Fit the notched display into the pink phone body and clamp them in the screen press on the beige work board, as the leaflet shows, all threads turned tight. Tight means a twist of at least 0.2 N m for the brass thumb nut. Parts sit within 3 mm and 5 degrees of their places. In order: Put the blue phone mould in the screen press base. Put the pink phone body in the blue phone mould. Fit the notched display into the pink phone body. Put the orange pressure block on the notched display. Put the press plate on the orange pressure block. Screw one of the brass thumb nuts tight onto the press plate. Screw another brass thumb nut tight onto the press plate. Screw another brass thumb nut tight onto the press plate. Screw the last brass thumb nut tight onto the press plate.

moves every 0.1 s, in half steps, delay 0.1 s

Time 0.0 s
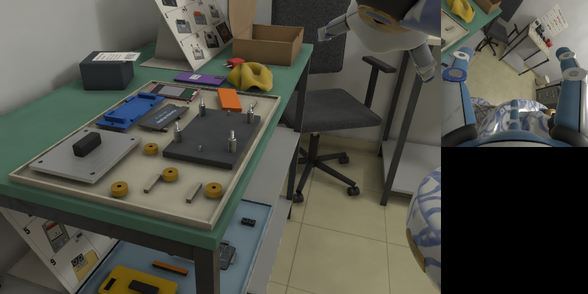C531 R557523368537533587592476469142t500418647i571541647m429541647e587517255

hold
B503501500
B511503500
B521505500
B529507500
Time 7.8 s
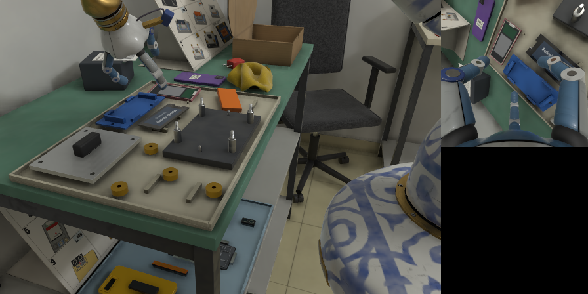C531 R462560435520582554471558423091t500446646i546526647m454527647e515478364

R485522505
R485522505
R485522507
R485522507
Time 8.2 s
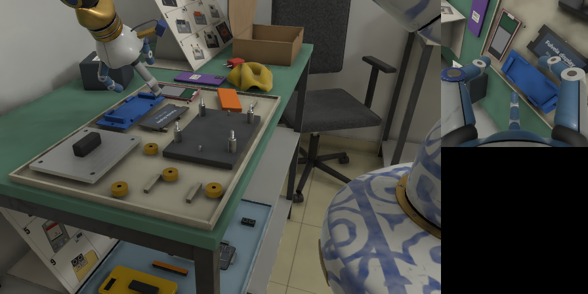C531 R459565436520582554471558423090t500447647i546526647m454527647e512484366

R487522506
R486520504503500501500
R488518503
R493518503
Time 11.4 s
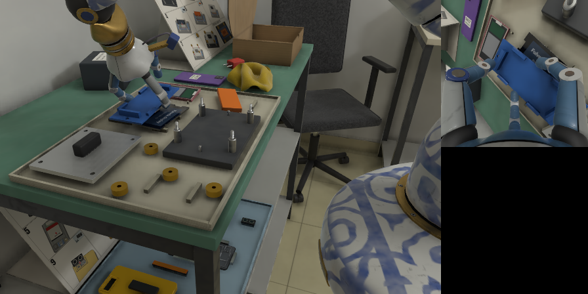C531 R470566428519581555471558424079t500455647i542525647m458525647e518472359

R596456440i488497498m512496498
R595458438i487496498
R595464438m513496498
R589476441i487496498m514497498
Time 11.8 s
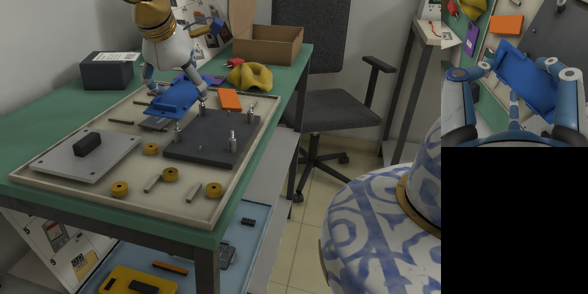C531 R490557414519581555471558424078t500455647i542523647m458523647e534455349

R571512454496502497500i486496498
R549548468m515497498
R523558483i485497498
R508548494i484497497m516497498e475516514
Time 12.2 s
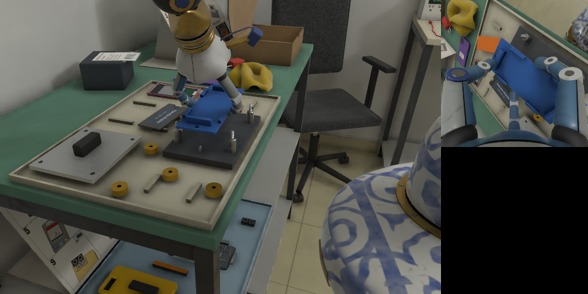C531 R501565407520582554471558424077t500455647i542523647m458523647e537453346

R502528499
Ri483497497m517497497
Ri483497497m518497497
Ri482497497
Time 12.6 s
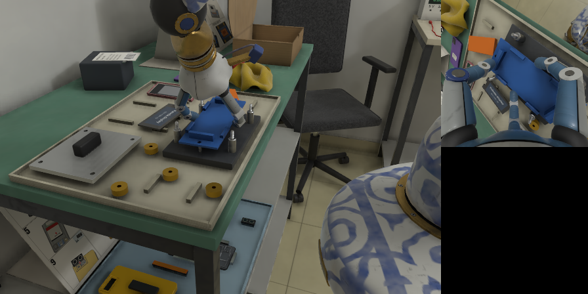C531 R501568407520582554471558423077t500455647i542522646m458523647e535454348

Rm519497497
Ri481497497
Rm520497497
Ri480497497
Rm521497497
Ri479497496m521497496
R500500500498500501500m522496496
R503504505491500504500i478497496
R503506512485500505500m523496496
R502510510488500503500i477497496
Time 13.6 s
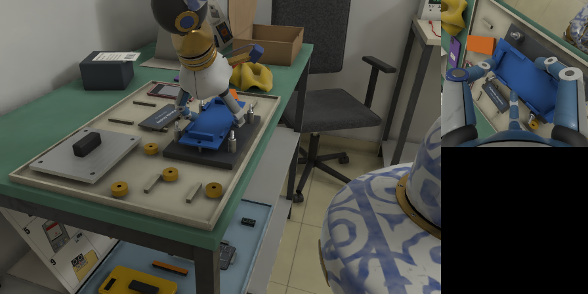C531 R502569408519584550470554421077t500455647i542522646m458523647e536454350

R501516502m524496496
R499518498i476497496m524496495
R500514500m525496495
R500508500i475497496
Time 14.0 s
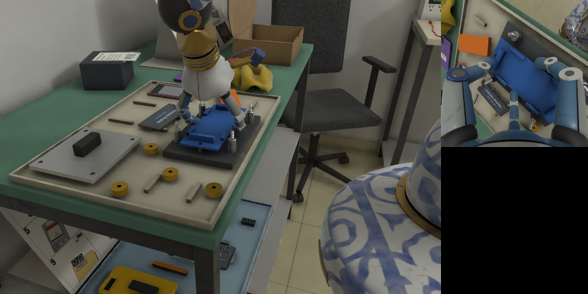C531 R502572408518586547470551419077t500455647i541523646m458523647e535456351

Rm526497495
Ri474497495m526497495
Ri474497495
Ri473497495m527497495
hold
Ri472497495m528497495
hold
Rt500496500i475499495m526500495
Rt500491500i480502497m521503497
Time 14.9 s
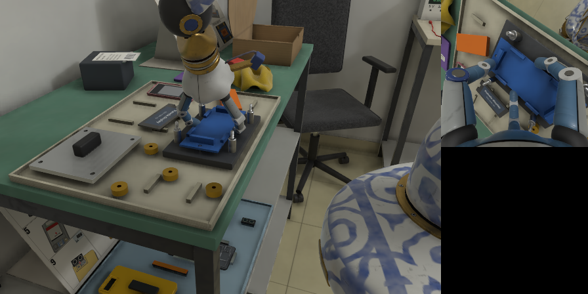C531 R502573408518586547470551419077t500454647i541523647m459522646e535456351

Rt500490500i482504498m518505498
Ri484505498m517506498
Ri485505498m515507498
Ri486505498m514507498
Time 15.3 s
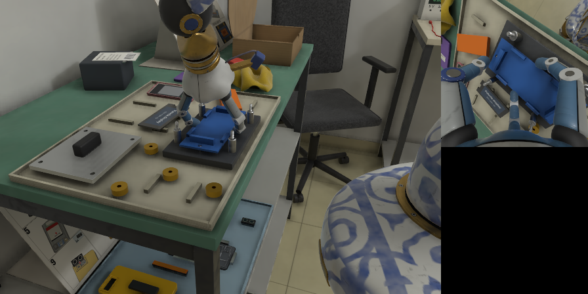C531 R502573409518586547470551419085t500445647i542525647m458524646e535455351

Ri487506499m513507499
Ri488506499m512508499
Ri490506499m510508499
R499504498i491507499m509509499
Ri492507500m508509500
Ri493507500m507509500
Ri494507500m505509500
Ri496507500m504509500
Ri497507500m503509500
Ri498507500m502510500
Ri499507500m501510500
R498506496500500500500i500507500m500510500
Ri501507500m498510500
Ri502508500m497510500
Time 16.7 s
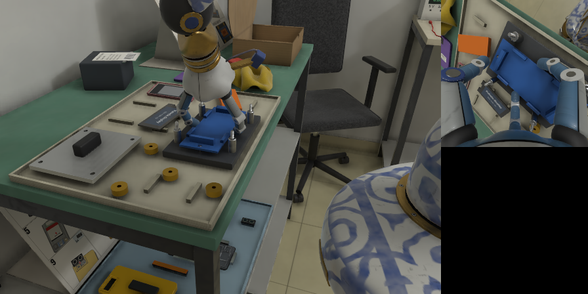C531 R502572409518586547469551419089t500445647i543527647m457527647e535455351

Ri503508499m496511499
Ri504508499m495511499
Ri505508499m494511499
Ri505507500m494510500
Ri506506500m493509500
Rm493509500
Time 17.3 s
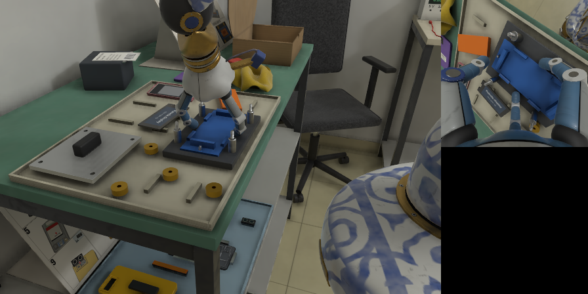C531 R502572408517586547469550419093t500445647i546529646m455529646e535455351

Ri506505500m492509500
Ri507505500m491508500
hold
Ri507504501m490508500
R500506500m490508499
Ri506504500
R500506500m491507499
R500504500i505503500m493505500
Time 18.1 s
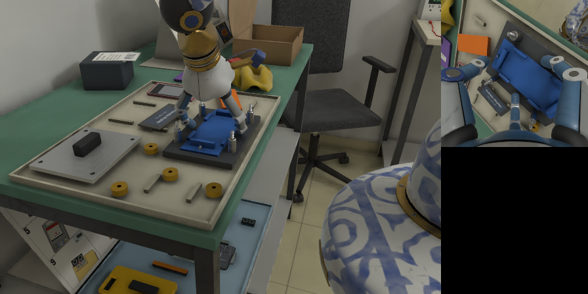C531 R502572408517587547469550419099t500445647i550530647m450531646e536455351

hold
Ri502502500m495504500
Ri501501500m497503500
Ri500500499m498502500
Ri499500500m499502500
Ri499500500m499501500
R501500502i498499500m500501500
R501492502m501501500
R500482500i497498500m502500500
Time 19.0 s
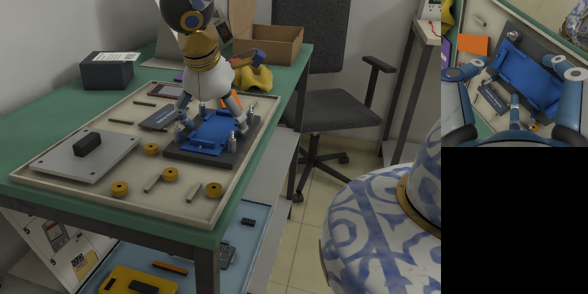C531 R502572408517586547469550419101t500445647i551530646m448531647e536455351

R500476500m503498500
R500478500m503497500
R500488500m502497500
hold
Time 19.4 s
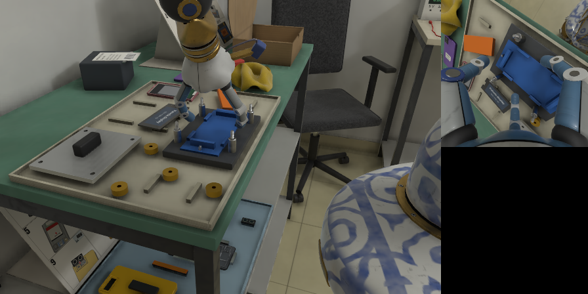C531 R502567408518586547469550419097t500445647i549528647m451529647e539453350

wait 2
Rt500497501i502501501m499501501
Rt500490502i508504502m492504502
Rt500481501i516509501m484509501
Rt500477499i519511500m481511500
